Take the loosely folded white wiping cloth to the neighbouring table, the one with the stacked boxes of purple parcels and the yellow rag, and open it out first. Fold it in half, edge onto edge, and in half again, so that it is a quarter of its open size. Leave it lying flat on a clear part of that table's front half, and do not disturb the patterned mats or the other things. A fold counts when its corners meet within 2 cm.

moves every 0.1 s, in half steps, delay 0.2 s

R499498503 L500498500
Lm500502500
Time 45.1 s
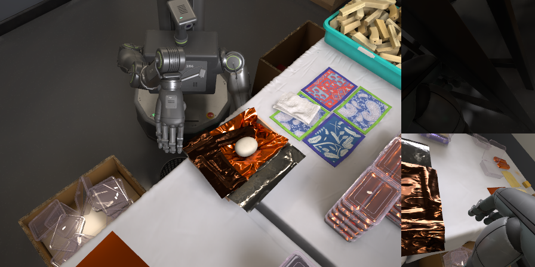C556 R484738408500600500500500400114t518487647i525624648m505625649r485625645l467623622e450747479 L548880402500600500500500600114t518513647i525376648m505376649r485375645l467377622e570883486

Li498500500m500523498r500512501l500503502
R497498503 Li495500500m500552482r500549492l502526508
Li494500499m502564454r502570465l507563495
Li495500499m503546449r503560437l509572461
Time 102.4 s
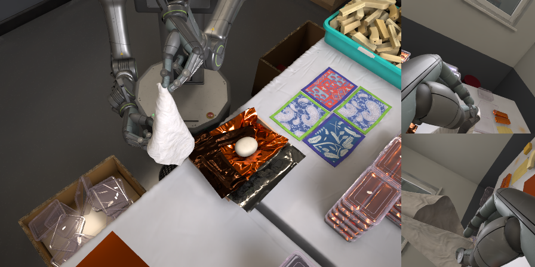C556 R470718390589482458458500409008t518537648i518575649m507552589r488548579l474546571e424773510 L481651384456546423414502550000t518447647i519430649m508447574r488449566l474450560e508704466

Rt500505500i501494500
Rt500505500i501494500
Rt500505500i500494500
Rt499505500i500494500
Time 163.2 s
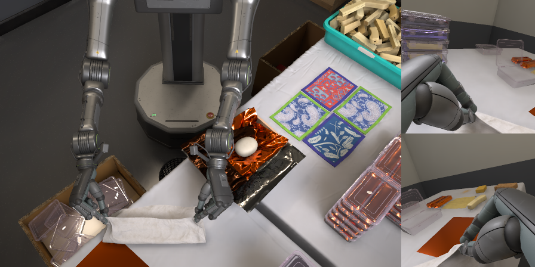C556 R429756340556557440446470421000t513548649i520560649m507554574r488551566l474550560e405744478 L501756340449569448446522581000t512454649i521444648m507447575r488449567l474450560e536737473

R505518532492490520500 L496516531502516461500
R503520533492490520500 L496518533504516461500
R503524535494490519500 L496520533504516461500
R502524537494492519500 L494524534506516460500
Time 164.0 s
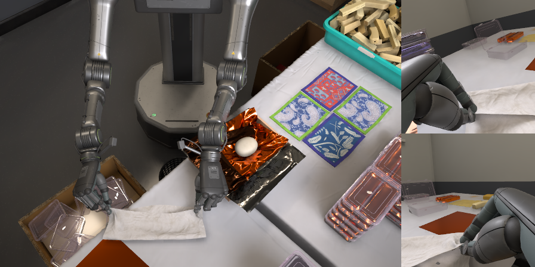C556 R429764350548564440464452420000t513548648i520560649m507554574r488551566l474550560e403755488 L500763350475587457475537589000t512453649i521444648m507447575r488449567l474450560e532744478

hold
hold
hold
hold
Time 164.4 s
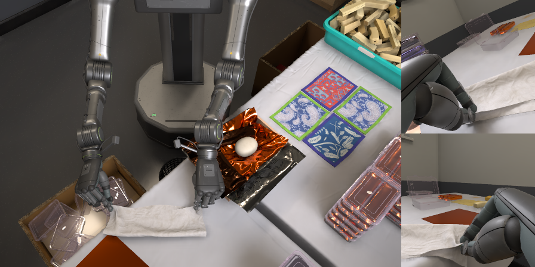C556 R429767354546566440469449420000t513548648i520560649m507554574r488551566l474550560e402758491 L500766353484590460483537591000t512453649i521444648m507447575r488449567l474450560e531745479

R502500499 L502496506502504493500
R503504497 L501496510506506487500
R503508497 L503496514509508482500
R502512499 L503496514511508482500
L504498511508508485500
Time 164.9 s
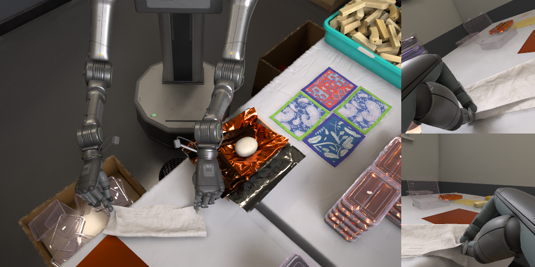C556 R429767353546566440469449420000t513548648i520560649m507554574r488551566l474550560e403757490 L500766354486591462485536592000t512453649i521444648m507447575r488449567l474450560e531745479

hold
hold
hold
hold
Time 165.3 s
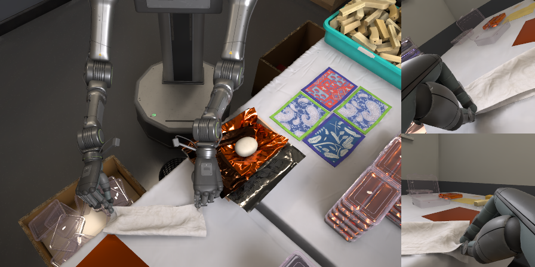C556 R429769353546566440469449420000t513548648i520560649m507554574r488551566l474550560e403757490 L501766356493594466492533594000t512453649i521444648m507447575r488449567l474450560e530744478

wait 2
Rt506515495i502488495m500499501r500500501l500500501 Lt507484495i501510496m500500501l500500501
Rt505506497i500498498m500499506r500499502l501499504 Lt507493498i500499500m500501505r500502505l501502504
Rt505495499i499509500m500500509r500498506l501497508 Lt506504499i498488501m500499509r500503510l501502508
Rt505491500i498513501m500499512r500498506l501498505 Lt506508500i497483503m500501511r500502507l501502508
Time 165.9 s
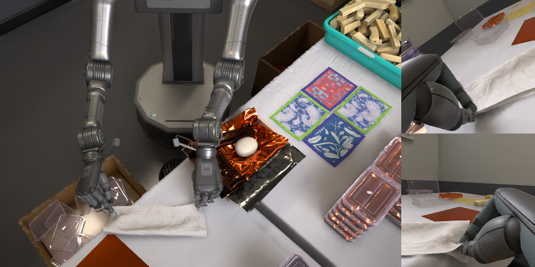C556 R429769353546566440469449420000t513548648i520560649m507553575r488551567l474549561e403757490 L501766356493594467493533594000t511453648i521444648m507447575r488449567l474450561e530744478

Rt505490501i498512501 Lt507508499i497480501m500501509
Rt502494500r500500502l500500502 Lt503506500i499490500m500500503r500500502l500501503
Rt501498500i500501500r500500502 Lt501502500i500498499m500500501r500500502
Rr500500502 Li500502500r500500502
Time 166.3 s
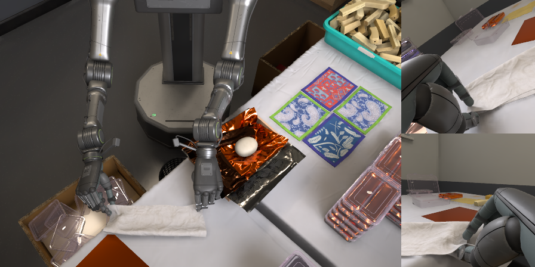C556 R429769353546566440469449420005t518539648i518572650m507552588r488549573l474547567e403757490 L501766356493594467493533594005t518460648i518427650m507448588r488452575l474453569e530744478

Rt499501500r500500502l501500502 Li500502500m500501501r500500502
Rr500500502 Lt500499500
Rr500500502l501500502
Rr500499502
hold
Rr500499501
L501496504501498497500
R494496508501502497500 L503496508504496486500
R487496513503502495500 L504494513508494474500
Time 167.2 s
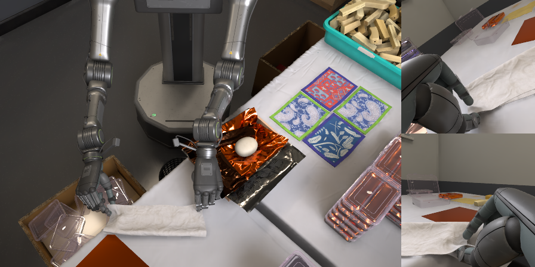C556 R429769353546566440469449420005t518540648i519572650m507552588r488548578l475547571e403757490 L501766356493594467493533594005t518461648i518427649m508448588r488452578l474454571e530744478

R481498519506502492500 L506490519512492466500
R478498522507502489500 L508486523511490465500
R479498524508504487500 L508482523509486472500
R479500524509504484500 L510474522506484479500
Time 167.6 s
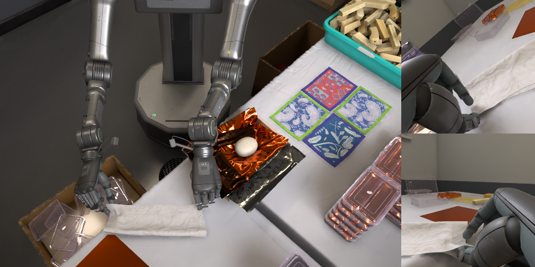C556 R427769355547566441466452419005t518539648i519572650m507552588r488548578l475547571e401759492 L502766358507595471494529595005t518461648i518427649m508448588r488452578l474454571e526741478

R480504522512504479500 L511466520502482489500
R480504517513504477500 L510456518499482496500
R482504515514506474500 L511448515494482506500
R484504514516506473500 L511444515492484513500
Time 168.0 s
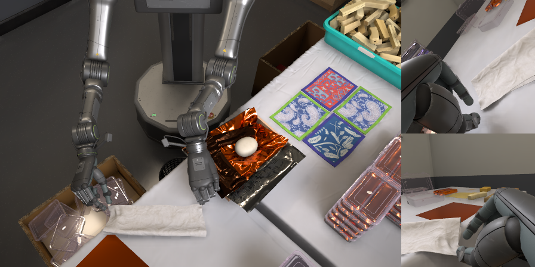C556 R424770358552564444460460417005t518539648i519572650m507552588r488548578l475547571e397760494 L504762361520595475489527596005t518461648i518427649m508448588r488452578l474454571e522739478

R486506513518506471500 L513440514488486521500
R487506513519506468500 L513440514487488525500
R487508511520508466500 L514440516487490530500
R486508509520508466500 L512440517486492532500
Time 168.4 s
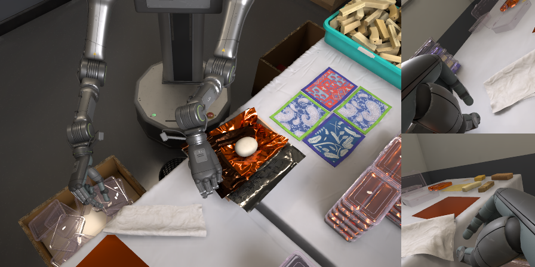C556 R422770360559561447453472416005t518539648i519572650m507552588r488548578l475547571e395760495 L505754363516595473479530593005t518461648i518427649m508448588r488452578l474454571e522740478

R488508508521508463500 L513440519484494533500
R491508505521508463500 L511438520484496533500
R493508504523510463500 L511440520484498533500
R493510504523510463500 L511440520484500533500
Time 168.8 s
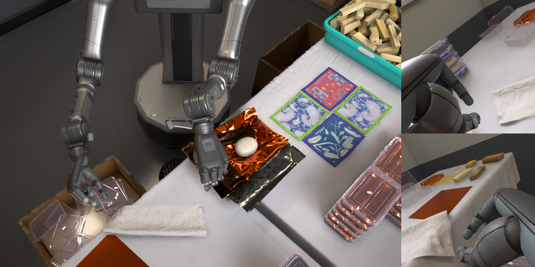C556 R420772361568554451446492416005t518539648i519572650m507552588r488548578l475547571e392759495 L506745365501594465469533589005t518461648i518427649m508448588r488452578l474454571e525743479

R495510504523510463500 L509440520484500533500
R495508504523510463500 L509440520484502533500
R495508504523510463500 L509440520484502533500
R495508504523510463500 L509440520484502533500
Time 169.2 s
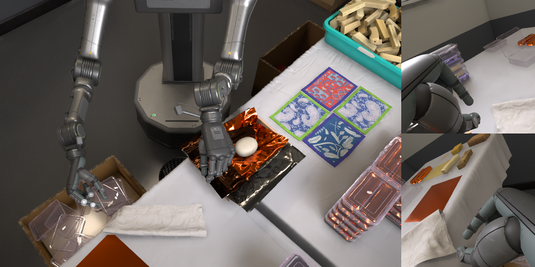C556 R419774362576545454442515420005t518539648i519572650m507552588r488548578l475547571e390758494 L507735367485589457462535586005t518461648i518427649m508448588r488452578l474454571e530746480

R495510504523510463500 L509442520484502533500
R495510504525512462500 L509442520486502532500
R496510506525512462500 L509444520485502530500
R497510505523512463500 L509442520485502530500
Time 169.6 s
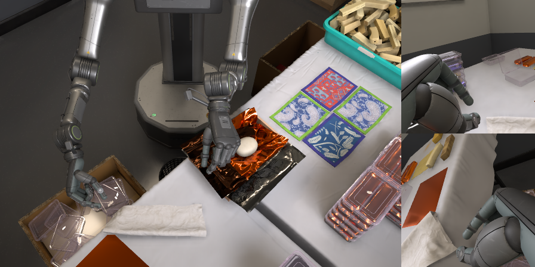C556 R418775362582534454444538426005t518539648i519572650m507552588r488548578l475547571e389756493 L507725370469580449456536583005t518461648i518427649m508448588r488452578l474454571e535748481

R497510505523510463500 L509446520485502530500
R497510505523510463500 L509448520487502530500
R499510504523510463500 L510456522489504529500
R501510504523512463500 L510460522491504528500
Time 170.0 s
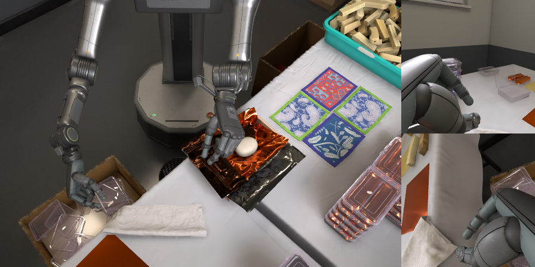C556 R417777363585521452451561438005t518539648i519572650m507552588r488548578l475547571e387754492 L508715373454567442450535580005t518461648i518427649m508448588r488452578l474454571e540750482

R501510502524512464500 L511464521493504530500
R503510501524512464500 L511466521497502528500
R503510501524512464500 L511470521499502528500
R503510501523512463500 L514472523500502525500
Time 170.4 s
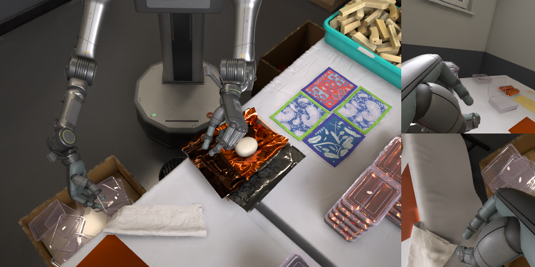C556 R417779363585509449462578450005t518539648i519572650m507552588r488548578l475547571e387753490 L509708376443556440446530579005t518461648i518427649m508448588r488452578l474454571e545751483

R503510503523512463500 L512474523502504525500
R503510503523512463500 L512472523502504525500
R505510503522510465500 L511472521503504522500
R504510501522510465500 L511472521505504521500
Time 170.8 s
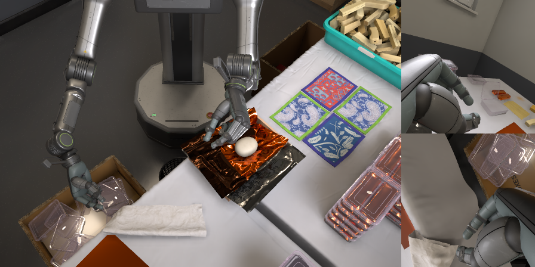C556 R417780362583500444475589462005t518539648i519572650m507552588r488548578l475547571e387752489 L510704379436548440444523579005t518461648i518427649m508448588r488452578l474454571e549752483

R504508501522512465500 L511472521505504521500
R505508503522512465500 L511470521505502521500
R506508504522512465500 L510470522504502520500
R505508503521510468500 L510472522504502518500
